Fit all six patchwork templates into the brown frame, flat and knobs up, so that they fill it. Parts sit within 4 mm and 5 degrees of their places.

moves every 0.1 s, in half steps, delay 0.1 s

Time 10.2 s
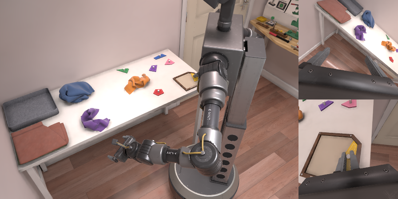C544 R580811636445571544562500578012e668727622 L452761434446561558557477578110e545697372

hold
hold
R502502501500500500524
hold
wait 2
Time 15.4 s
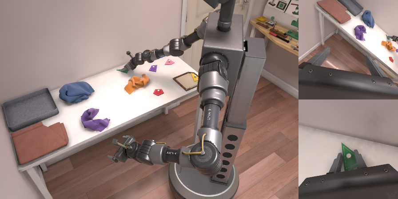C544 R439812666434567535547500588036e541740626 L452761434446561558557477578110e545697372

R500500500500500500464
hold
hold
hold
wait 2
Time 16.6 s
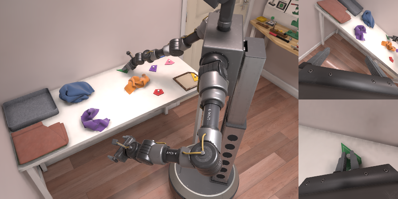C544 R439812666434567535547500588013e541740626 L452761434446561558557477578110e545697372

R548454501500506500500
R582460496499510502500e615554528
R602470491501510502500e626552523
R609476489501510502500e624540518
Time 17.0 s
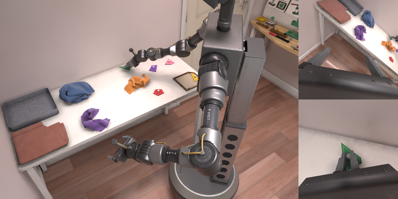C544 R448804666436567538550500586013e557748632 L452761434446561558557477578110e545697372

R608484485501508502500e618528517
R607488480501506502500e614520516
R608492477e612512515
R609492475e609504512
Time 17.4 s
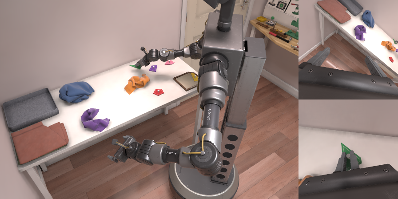C544 R469800663437565542555500584013e581754636 L452761434446561558557477578110e545697372

R608494472
R606496470500498500500
R605498467500496500500
R605500467500494500500e603476510
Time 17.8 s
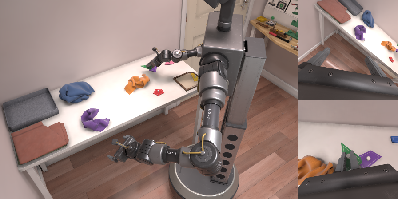C544 R492798657437565542555500583013e603754639 L452761434446561558557477578110e545697372

R607500468502490501500e604470508
R606500470502488501500e601462510
R606502470500486500500
R606504470500484500500
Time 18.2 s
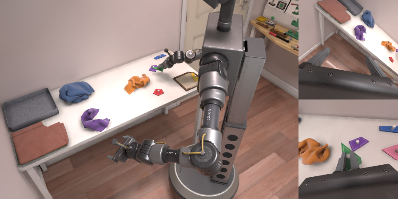C544 R513798651434565538550500587013e624747641 L452761434446561558557477578110e545697372

R606504472500482500500
R605504474498480499500
R606506478499478498500
R605508480501478498500
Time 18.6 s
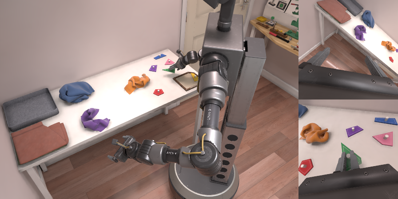C544 R535799645430565529538500592013e643734646 L452761434446561558557477578110e545697372

R606512484501476498500
R601514489500474500500
R583518494498476499500
R561524498499484498500
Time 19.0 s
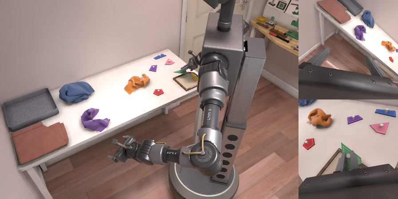C544 R557801641427566516522500598013e653716651 L452761434446561558557477578110e545697372

R534526499501492498500
R511526499
R501522498
R500514500
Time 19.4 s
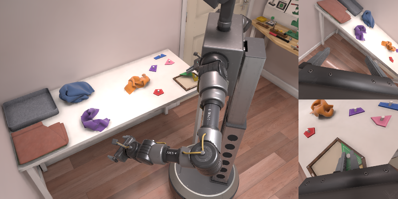C544 R565806641426567510514500599013e655713652 L452761434446561558557477578110e545697372

R499506502
hold
R500502500
hold
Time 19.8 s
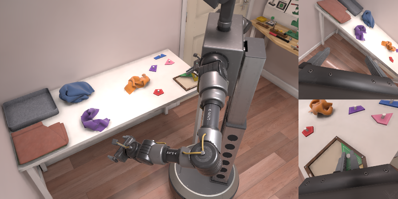C544 R565808641426567511514500599013e655715651 L452761434446561558557477578110e545697372

hold
R500502500500498500500
R500506500
R500508500
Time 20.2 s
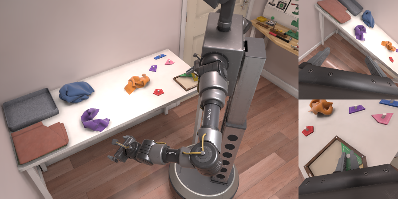C544 R565808641426567510514500599013e655715651 L452761434446561558557477578110e545697372

R501510498
R501512498
R502512501
R503508505
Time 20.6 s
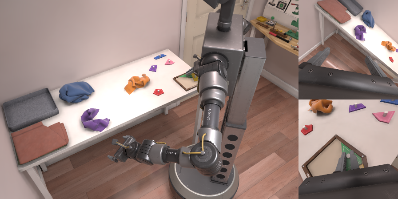C544 R565810641426567510513500599013e655716650 L452761434446561558557477578110e545697372

R502506507
hold
R501502502
R500500500
hold
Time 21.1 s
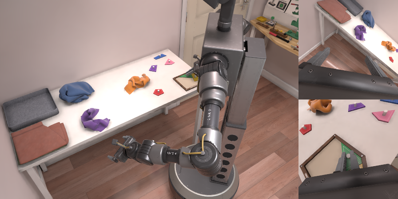C544 R565811642426567510513500599013e654717650 L452761434446561558557477578110e545697372

hold
hold
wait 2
R501500498500500500523
hold
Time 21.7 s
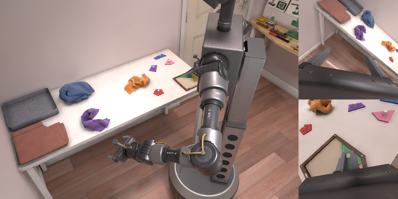C544 R565811642426567510513500599013e654717650 L452761434446561558557477578110e545697372

hold
hold
hold
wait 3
R499480504
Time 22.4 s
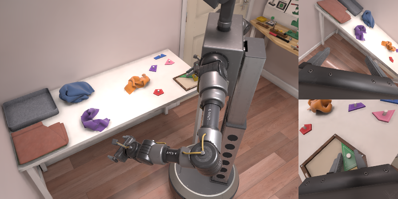C544 R565811641426567510513500599036e655717650 L452761434446561558557477578110e545697372

R493458509500504500500
R480454528500516500500
R466464548500530500500
R455474562500538500500
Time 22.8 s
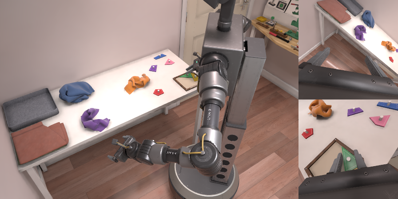C544 R564805644427567513518500598036e654713653 L452761434446561558557477578110e545697372

R455482564498538499500
R455488564499538498500
R455490562501540498500
R454490562501540498500
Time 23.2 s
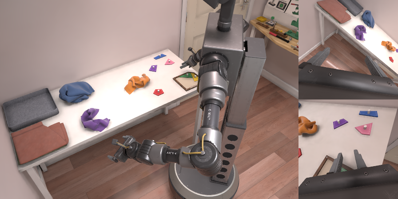C544 R555801656433567531543501590036e651718653 L452761434446561558557477579110e545697372

R456492560498540499500
R455494562498540499500
R457498563499540498500
R457498563501540498500
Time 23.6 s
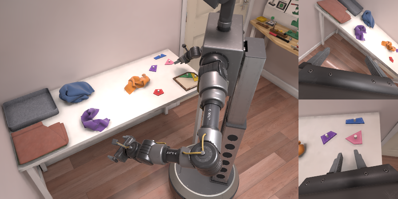C544 R545799669445568548567501575036e644728650 L452761434446561558557477579110e545697372

R458498561500538500500
R457498558498538499500
R458498561498540499500
R458500559499540498500
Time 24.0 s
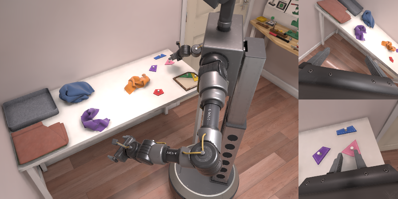C544 R536799682461569561584501554036e632739648 L452761434446561558557477579110e545697372

R458502559499540498500
R458502559498540499500
R459504557500538500500
R458504559500538500500
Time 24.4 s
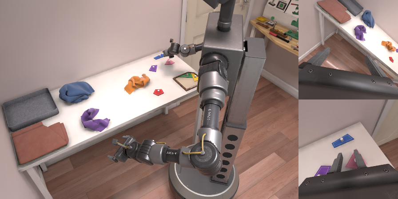C544 R528799694480570569596501528036e614746647 L452761434446561558557477579110e545697372

R459506557498538499500
R462508554498538499500
R466512547498534499500
R473514538500526500500
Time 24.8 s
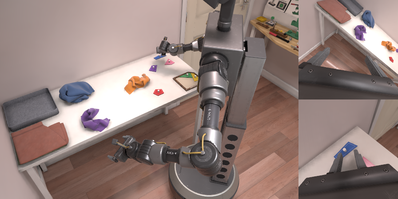C544 R520801705499571571600500501036e592748647 L452761434446561558557477579110e545697372

R480518526500518500500
R490512514500510500500
hold
hold
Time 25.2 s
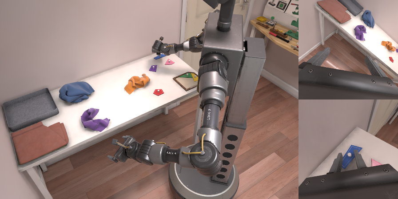C544 R515804711510571570599500486036e579747646 L452761434446561558557477579110e545697372

hold
hold
R501522511
R505540520500502500500e476508481
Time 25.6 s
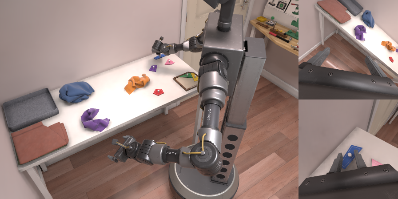C544 R515804711510571570599500486036e579747646 L452761434446561558557477578110e545697372

R503542518
R501530511
R501520504
R501510502
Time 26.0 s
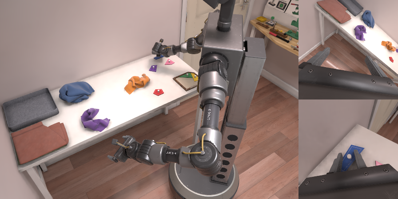C544 R515811715510571570599500485036e574748643 L452761434446561558557477579110e545697372

hold
hold
R500500500500500500464
hold
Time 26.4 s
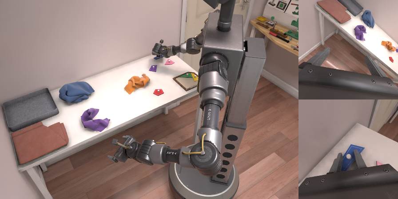C544 R516812715510571570599500485036e573748642 L452761434446561558557477578110e545697372

hold
hold
hold
hold
R501480498500498500500
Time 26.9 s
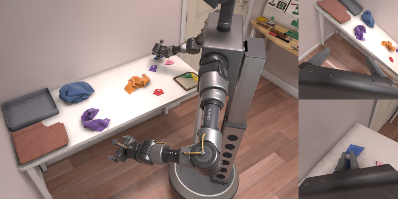C544 R516812715510571570599500485012e573748642 L452761434446561558557477578110e545697372

R501458498500494500500
R503442497500484500500
R504440493500472500500
R507436491500466500500
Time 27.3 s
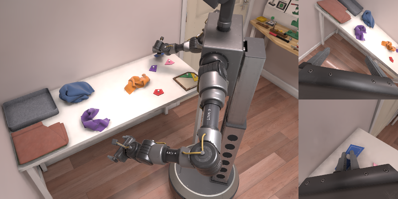C544 R516804714505571571600500493012e580748645 L452761434446561558557477578110e545697372

R507434491500464500500
R505434489500466500500
R505434489500468500500e553510488
R505442489500474500500e538512484
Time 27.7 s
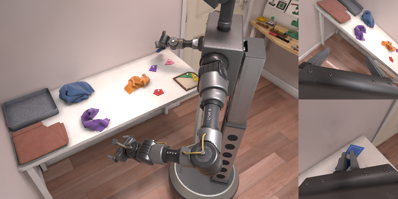C544 R517790712488571569598500517012e595748648 L452761434446561558557477578110e545697372

R505454491500482500500e525512484
R503474497502490501500e512506493
hold
R500500500
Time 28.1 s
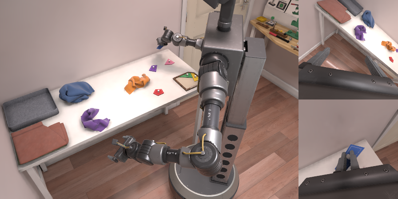C544 R518782710479570568596500529012e601750645 L452761434446561558557477578110e545697372

hold
hold
B499500503
B498500511
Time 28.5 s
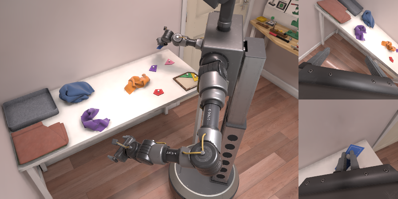C544 R518783710479570568596500529012e601750645 L452761434446561558557477579110e545697372

B496500524
R499498498 L503500497 B494500537
B492500548
R499498498 B490499558
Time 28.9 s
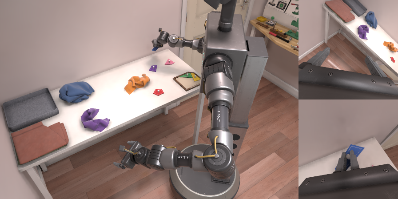C544 R504783703474570566593500537012e595750644 L462761422442562553551477583110e556697369

B488499565
L502500499 B487499572
R500498500 B487499575
B487499578
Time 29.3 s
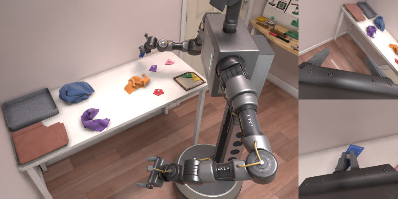C544 R475783680461570560584500554012e576750641 L489761396432561540533477591110e591697363

B486499578
B487499574
R502500501 B487499571
B489499563
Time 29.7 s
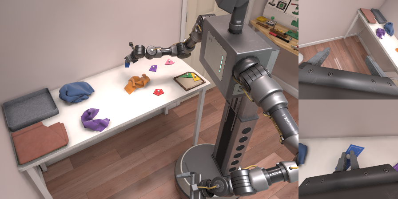C544 R447782646449570549569500572012e554750632 L527761373425561524512477597110e633697365

B490499554
B492499545
R499502502 L498500501 B494500534
R501500504 L498500501 B496500522
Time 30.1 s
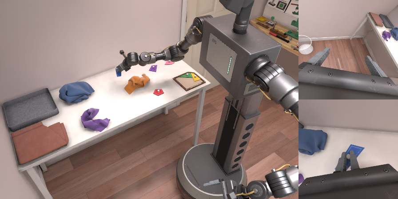C544 R434782621442570541557500582012e540750622 L554761363422561512496477597110e663697372

L496500501 B497500509
R501502504 L495498503 B494500500
B485500493
B472500489
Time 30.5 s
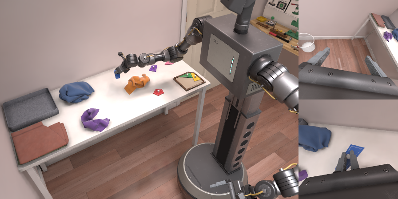C544 R433783618441570539556500583012e539750620 L559762363422562510494477597110e670697375

L508496502 B460500485
R510492503 B451501482
B444501478
R501498502 L499498502 B439501477
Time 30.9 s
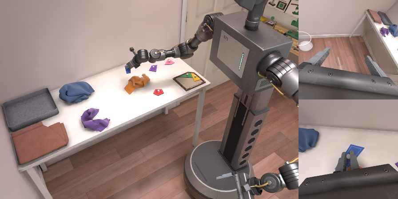C544 R455782635443570542560500580012e558750630 L569761374422561514499477597110e678697379

B436501477
B436501476
B438501477
B444501479
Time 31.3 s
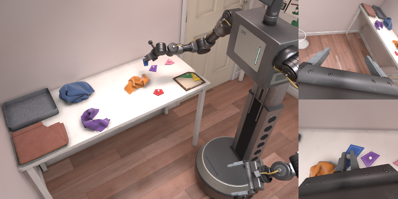C544 R489783656446570546565500576012e591750645 L584761388423561519506477597110e693697386

R499500498501500498500 B451501481
R495502496 L497504497 B460501485
L495504496 B471500490
B484500495
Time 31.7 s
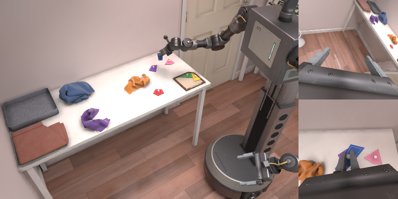C544 R515782671449571549569500573012e618750655 L595761398424561523511477597110e705697390

hold
hold
R494504498
hold
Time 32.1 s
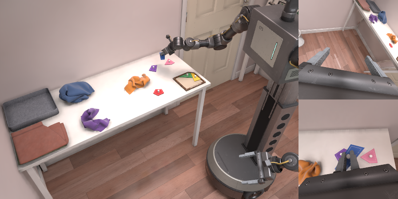C544 R517783672449571549569500572012e622750656 L596761399425561524511477597110e708697391

hold
R507496498500498500500
R510498488500494500500
R526514466501484502500
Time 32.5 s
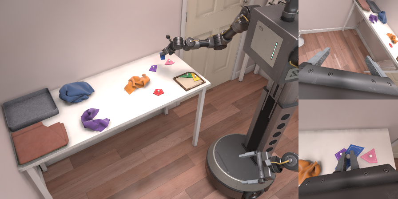C544 R518782672449571549569500573012e622750656 L597761399425561524511477597110e708697391

R546530447503472505500
R561532438505464505500
R564524443503462505500
R561520446501460502500e586498512
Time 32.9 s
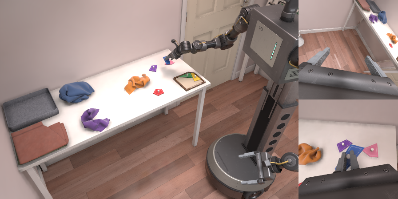C544 R528787662438568539553499585012e635751659 L596761399425561524511477597110e707697391

R556518449501460502500
R550514456501460502500
R549512458499460502500
R550510462499460502500
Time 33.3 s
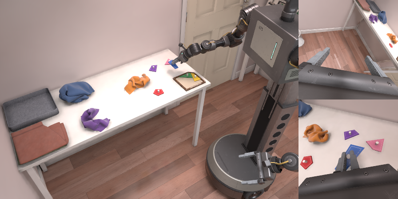C544 R539791652428567521527499596012e651749663 L596761399425561524511477597110e708697391

R548510464499460502500
R545510465500460500500e536460535
R543510464498460499500e528460535
R543508466498460499500e521460535
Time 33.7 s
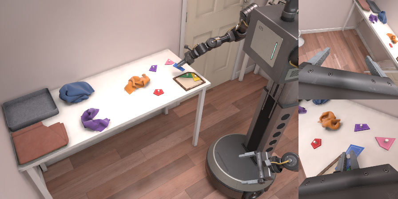C544 R549793644425566500500499600012e660741670 L596761399425561524511477597110e708697391

R542508468500460500500
R540508470501460498500
R540508470501460498500
R537508471501460498500
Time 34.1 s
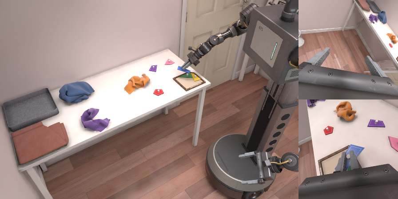C544 R557794638428567479472499596012e663733677 L596761399425561524511477597110e708697391

R535508470501460498500
R535508470501460498500
R535508470501460498500
R533508472501460498500
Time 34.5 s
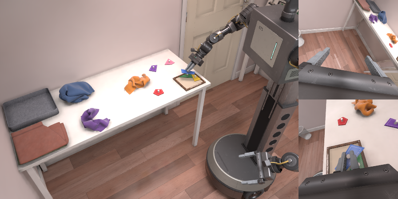C544 R565796631438568461446499584012e661726683 L596761399425561524511477597110e708697391

R531510471501460498500
R531510471501460498500
R531510471501462498500
R531510471502462499500
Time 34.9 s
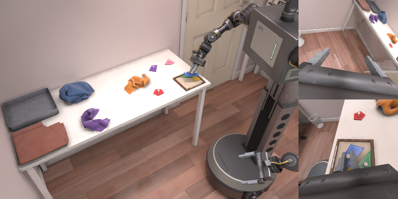C544 R571798626452569445425500566012e655720687 L596761399425561524511477597110e708697391

R529510471502460499500
R527514472502460499500
R524516475502462499500
R521518479502470499500
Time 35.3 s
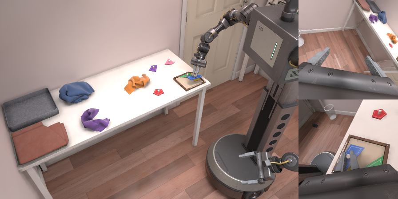C544 R577801620469570435410499543012e647718689 L596761399425561524511477597110e708697391

R515522483502478499500
R509524490501486498500
R503524497
R502522501
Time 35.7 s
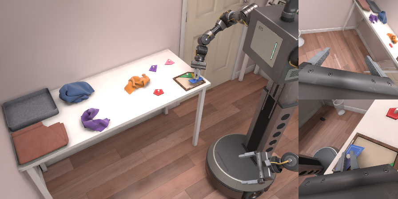C544 R580805617479571432404500529012e641720687 L596761399425561524511477597110e708697391

R500516500
R500508500
hold
hold
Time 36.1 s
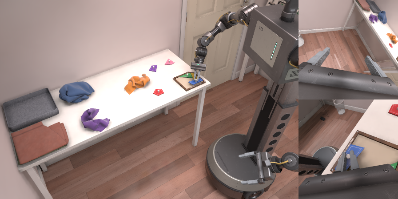C544 R580808617479571432404500529012e641722686 L596761399425561524511477597110e708697391

R500502500
R499506498
R499510498
R499512498500502500500
R500512500
